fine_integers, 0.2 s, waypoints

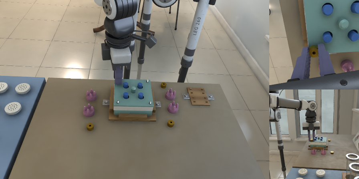R 621 -23 68, 0 1 -100, 85 52 0, 16. Base. Camera 1074 155 489, -70 -19 -69, -33 94 8
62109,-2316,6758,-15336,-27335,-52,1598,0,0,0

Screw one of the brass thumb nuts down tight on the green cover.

62233,-2258,6758,-21798,-22537,-79,2598,5,8,0
